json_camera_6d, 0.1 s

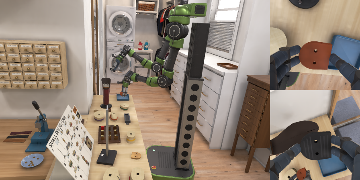R -217 -204 1900, -55 78 29, 14 -25 96, 52, tips 0 -34 144, 12 35 146, -12 35 146. L -114 32 1860, -23 85 47, -24 -51 82, 52, tips 0 35 145, 12 -35 146, -12 -35 146. Base. Camera 770, 5 -94 -33
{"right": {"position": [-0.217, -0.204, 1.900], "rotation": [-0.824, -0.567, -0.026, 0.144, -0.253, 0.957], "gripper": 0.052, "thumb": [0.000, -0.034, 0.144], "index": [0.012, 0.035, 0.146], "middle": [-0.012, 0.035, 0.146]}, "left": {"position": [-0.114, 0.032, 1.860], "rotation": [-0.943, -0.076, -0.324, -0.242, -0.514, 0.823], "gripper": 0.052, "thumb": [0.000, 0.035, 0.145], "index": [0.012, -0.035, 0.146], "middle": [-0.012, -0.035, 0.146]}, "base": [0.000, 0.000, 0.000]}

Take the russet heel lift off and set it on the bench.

{"right": {"position": [-0.217, -0.204, 1.900], "rotation": [-0.824, -0.567, -0.025, 0.144, -0.253, 0.957], "gripper": 0.037, "thumb": [0.000, 0.006, 0.127], "index": [0.012, -0.001, 0.134], "middle": [-0.012, -0.001, 0.134]}, "left": {"position": [-0.108, 0.086, 1.889], "rotation": [-0.950, 0.015, -0.311, -0.292, -0.394, 0.872], "gripper": 0.038, "thumb": [0.000, 0.026, 0.144], "index": [0.012, -0.028, 0.145], "middle": [-0.012, -0.028, 0.145]}, "base": [0.000, 0.000, 0.000]}
